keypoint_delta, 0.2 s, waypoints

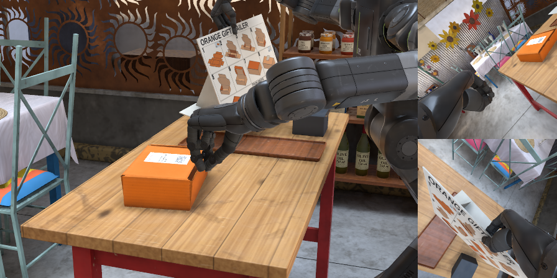R 78 215 1934, 48 87 -13, -80 49 34, 0, tips 15 40 123, 17 53 124, 4 51 125, -12 48 121, -27 50 109. L -2 310 886, -27 94 21, 74 34 -57, 0, tips 15 -45 123, 24 -50 125, 5 -49 125, -10 -43 56, -22 -42 51. Base. Camera 574, 0 29 96, 100 0 0

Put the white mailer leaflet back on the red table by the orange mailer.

R496498448505496499498501502t502529485i503483492m500492496r500497499l500500500 L500501500503501497497498502t501490496i498506497m500506497r500500500l501500501 B500500500
